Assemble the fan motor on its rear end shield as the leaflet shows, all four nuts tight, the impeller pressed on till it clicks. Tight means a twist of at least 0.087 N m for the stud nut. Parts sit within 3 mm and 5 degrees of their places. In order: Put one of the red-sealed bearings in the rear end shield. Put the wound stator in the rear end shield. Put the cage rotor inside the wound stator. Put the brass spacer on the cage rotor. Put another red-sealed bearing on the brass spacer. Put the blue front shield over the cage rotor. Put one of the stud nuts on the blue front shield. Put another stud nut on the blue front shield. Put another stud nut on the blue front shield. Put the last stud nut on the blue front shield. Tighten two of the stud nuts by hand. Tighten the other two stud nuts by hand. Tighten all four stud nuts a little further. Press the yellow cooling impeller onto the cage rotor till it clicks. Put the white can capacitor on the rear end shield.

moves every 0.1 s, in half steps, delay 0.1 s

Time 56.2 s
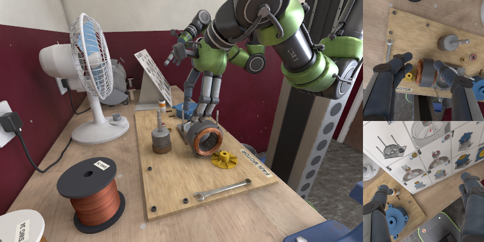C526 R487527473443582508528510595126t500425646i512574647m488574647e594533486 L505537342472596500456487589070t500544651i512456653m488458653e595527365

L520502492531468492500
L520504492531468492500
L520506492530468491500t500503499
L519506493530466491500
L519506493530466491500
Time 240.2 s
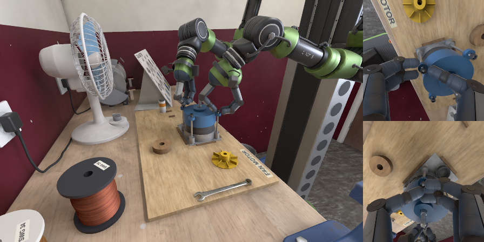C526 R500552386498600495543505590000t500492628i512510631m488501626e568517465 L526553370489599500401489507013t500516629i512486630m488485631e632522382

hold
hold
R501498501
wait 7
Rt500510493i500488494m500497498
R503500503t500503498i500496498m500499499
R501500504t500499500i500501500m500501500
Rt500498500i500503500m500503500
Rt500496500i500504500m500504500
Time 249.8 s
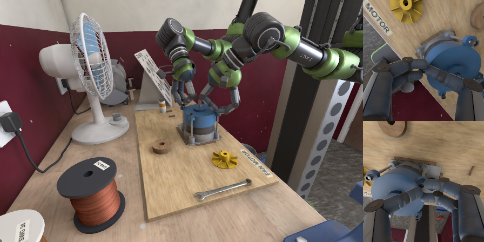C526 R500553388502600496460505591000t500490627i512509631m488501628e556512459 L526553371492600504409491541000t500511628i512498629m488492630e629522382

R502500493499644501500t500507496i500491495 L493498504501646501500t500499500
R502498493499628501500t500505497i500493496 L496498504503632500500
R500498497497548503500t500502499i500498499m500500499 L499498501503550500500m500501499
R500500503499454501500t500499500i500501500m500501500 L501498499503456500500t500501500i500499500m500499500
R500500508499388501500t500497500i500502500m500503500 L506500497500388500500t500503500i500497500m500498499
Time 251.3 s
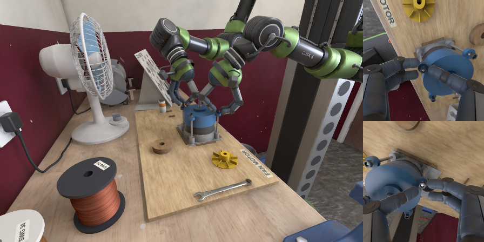C526 R500552388504600496430506571014t500484629i512515631m488515630e552509456 L526553371489599501401489507014t500516629i512485631m488485630e632522383

hold
R504498499500546500500i500499499 L500500500500546497500i500501500
R506498497501588501500t500506497i500495498m500496499 L499500499500586497500t500494497i500505498m500504498
R506498497500584500500t500503499i500498499m500498500 L497498500500584500500t500497500i500502500m500502500
Rt500511494i500492496m500492497 Lt500490494i500508496m500508496
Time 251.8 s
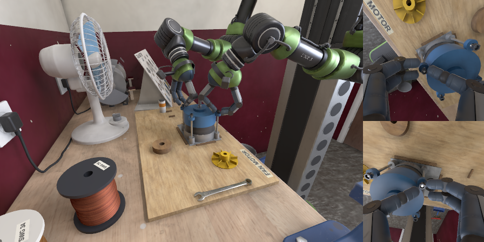C526 R500553388502600496453504588009t500486628i512512630m488513630e556511459 L526553370491600503407491535009t500514628i512487630m488486630e629522382

R503498500499518501500t500500502i500499501m500499501 L499498501501518501500t500482486i500515491m500515491
Rt500506497i500495498m500495498 L501498501t500482487m500515492
Rt500509494i500491496m500492496 Lt500486490i500510495m500513494
R501498501500500500500t500512492i500489495m500490495 Lt500487491i500504500
Rt500519484i500483489m500486491 L503498500500502500500t500485488i500505498m500516492
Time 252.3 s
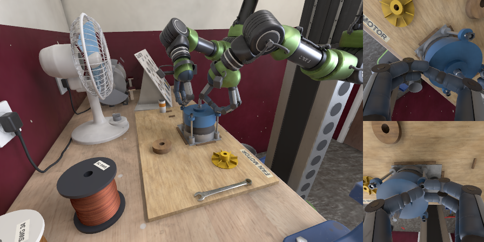C526 R500553387502600495466505594000t500491627i512510629m488505627e559513461 L525553370491599505413490548000t500508626i512499624m488490628e626522382

R501498501500506500500t500522479i500479485m500487491 L503500500500506500500t500483487i500506497m500517491
R503498500500532500500m500490493 L501500501500532500500t500482486i500506496
R503498500500564500500t500523479i500477485m500490494 L500500503500562500500i500506496m500518490
R503498497500586500500 L500500503500586500500t500481485i500506496
R503498497499596501500i500476485 L498500504500596500500i500507496
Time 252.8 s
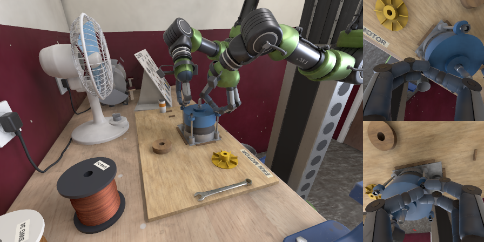C526 R500553387501600496488504599000t500492627i512510630m488498624e561514462 L525553371493600507426490566000t500508626i512501625m488490629e623522381

R503498497499598501500 L498500504500600500500i500507495m500519489
R501498499499590501500t500519484i500480488m500493495 L500500503501590501500t500484488i500506496m500516491
R501498501499524501500t500508495i500492496m500497498 L501500501501526501500t500493496i500502498m500507497
R503498506499446501500t500499500i500501500m500501500 L506502497500446500500t500501500i500499500m500499500
R503500509500386500500 L507502496499386499500
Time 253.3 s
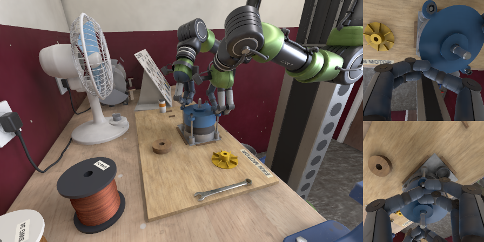C526 R500552386498600496536504593000t500492627i512510630m488497625e568517464 L525553371497599510467490594000t500508627i512502625m488490629e611521377

R501500510499360499500t500499500m500501500 L510502496500360500500m500499500
R498498507497356497500m500506501 L510500499499356501500m500501500
R496496507496360498500t500497502i500499501m500505505 L510500499500360503500t500503503i500496505m500500502
R496496504496396498500i500496501 L506498500498396504500m500503502
R499498501497444497500 L503498500500446506500m500503501
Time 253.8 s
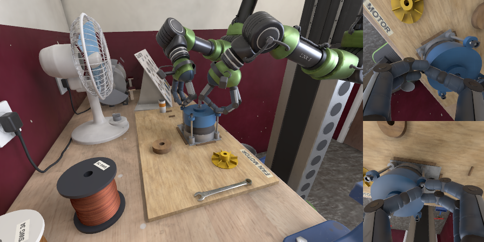C526 R500553388502600496443504582001t500489628i512511630m488503628e556512459 L526553370492600503403492524000t500511628i512499628m488489630e628522382

R503498500500514497500t500499501i500495500m500501502 L500498500498514504500m500505500
R504498499501574499500t500501500i500499499m500499500 L499500501499574501500t500499499i500501500m500501499
R509498497500616500500t500504498i500497498m500498499 L494500503500614500500t500496498i500502499m500502499
R509498495499636501500t500505497i500497497m500497498 L493498504501636501500
R507498493499644501500i500496497m500497498 L493498504501644501500i500502499
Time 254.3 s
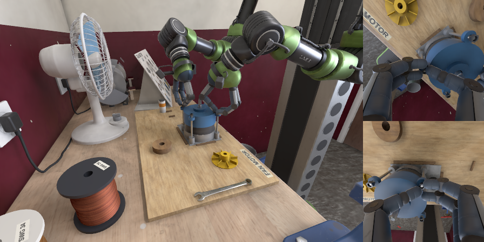C526 R500553388502600496471504596000t500489628i512508631m488503630e558513460 L526553371493600505415491553000t500511629i512498630m488492630e627522382

R503498492499644501500t500504498 L494498506501646501500
R503498494497586503500t500502499i500498499m500499500 L497498503503584500500t500499500i500501500
R503498500497490503500t500499500i500500501m500501501 L501498499503490500500t500501500i500499500m500499500
R503498506499410501500t500498500i500501500m500503501 L506500497501408499500t500503500i500497500
R501500507500368500500 L509500497500368500500m500498499
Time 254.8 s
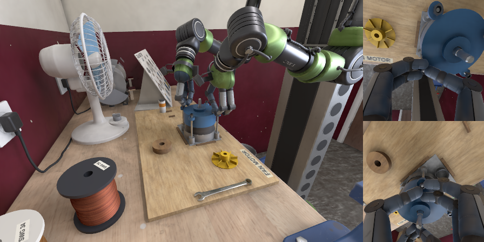C526 R500553387499600496526504597000t500489628i512509631m488501629e567517464 L525553371496600509456490589000t500511628i512498630m488491631e612521377

R498498507497358500500 L510498499499358501500m500499500
R496496504496358498500i500501500 L508498500497358503500
R496496504497384497500t500498502i500495500m500500501 L506496500498382504500t500502501i500500501m500504500
R499496501497430497500m500500501
R501498501500492497500i500499499m500501500 L500498500498492504500m500505500
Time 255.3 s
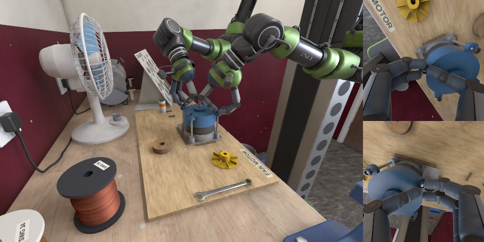C526 R500553388503600496436505577002t500487629i512509631m488504630e555511458 L526553370491600502402491515003t500514628i512496630m488492630e630522382

R504498499501558499500t500509494i500493495m500493496 L499498501499558501500t500497499i500502499m500502499
R506498497501606501500t500520485i500486489m500486490 L496500501500604500500t500485490i500510493m500511493
R507498496500632500500t500525477i500479484m500481485 L491498503501632501500t500477481i500517487m500517487
R504496496499642501500t500521481i500480484m500485488 L493498504501644501500t500478480i500517486m500519485
R504496496499646501500t500522481i500478483m500486490 L494496506501648501500t500478482i500514490m500521485
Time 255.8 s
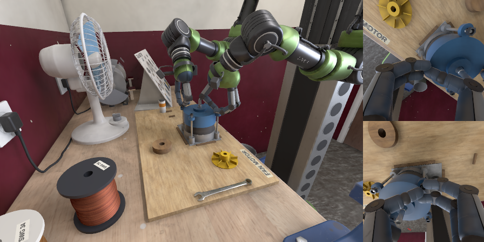C526 R500553387501600496485504599000t500492626i512508631m488496625e560514461 L526554371494600506423491564000t500509625i512504625m488494630e624522381

R504494499497610503500t500514490i500486491m500493495 L496494501503612503500t500487491i500507496m500513492
R507496502497520503500t500502499i500498499m500500501 L500494497503522503500t500499500i500499501m500502500
R507496507499432501500t500498501i500502500m500503501 L502496493501432501500t500503501i500497501m500498500
R505496509499378501500i500503500m500503500 L504498493500378500500t500501500i500497500m500498500
R504498507497360500500t500501500 L506498494500360500500t500498500
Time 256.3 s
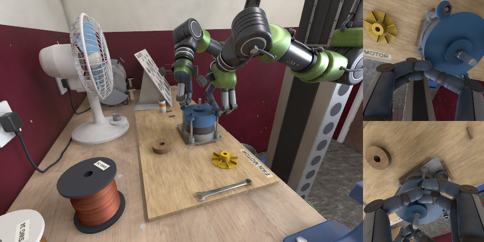C526 R500553387500600496513504599000t500490626i512508631m488497626e566516464 L525553371495600508445490583000t500510625i512503626m488493630e615521378

R497496506497358500500t500503499 L507498499499358501500t500496500
R496496504497370497500t500502500i500495497m500501502 L507498499497372503500t500499501i500499503m500504498
R497496503497414497500t500511492i500486491m500493497 L506498500498416504500t500492495i500504499m500510494
R500496500499470499500t500519484i500479486m500486491 L504500502498472504500m500511493
R504498499500540500500t500521480i500477483m500484488 L501500501499540501500t500491495i500506497m500512493
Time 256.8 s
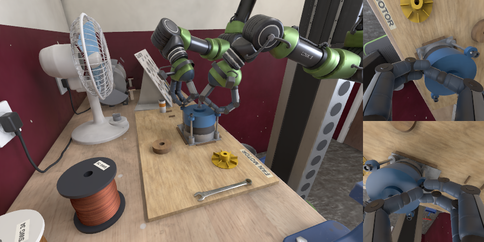C526 R500553388503600496432505574000t500491626i512509631m488497626e553510457 L526553370491600502401490511000t500509626i512502627m488492631e631522382

R506498497500594500500t500522480i500476483 L499500501500594500500t500491495m500512493
R504498496500628500500m500487490 L496500504500628500500i500505498m500513493
R504498496500640500500m500488491 L496500504501642501500t500489493i500506497m500513492
R503498494499644501500 L496500507501648501500
R502496493497630503500t500517486i500481488m500492493 L497500506503632500500t500491495i500504498m500510494
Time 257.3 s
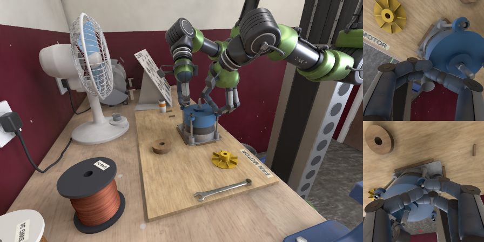C526 R500553387500600497501503600000t500491626i512510631m488492625e562515462 L525553371494600507434491575000t500510626i512505627m488493631e622522380

R501498499496548501500t500506496i500493497m500497498 L500500503503552500500t500497498i500501499m500504498
R501498504497454500500t500499500i500501500m500501500 L504500502501458499500t500501500i500499500m500499500
R501498507499388501500t500498500i500502500m500502500 L507500499500388500500t500502500i500497500m500498500
R500498508499362501500t500501500 L510500499500362500500t500501500m500498500
R497498506497356500500t500503499 L508500500499358501500t500498500
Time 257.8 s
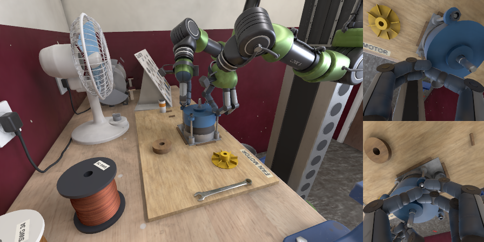C526 R501553387500600496499504600000t500489627i512510631m488495626e565516464 L525553371495600507433491574000t500511626i512503627m488491631e617522379

R496496504497360497500t500501501i500500501m500509502 L508498500498362504500t500497500
R497496503497398497500t500500502i500499500m500512503 L506498500498398504500t500496500
R500496503499444496500t500499502m500512503 L503498500t500496500
R503498503500478497500t500498502
L504500502499494501500
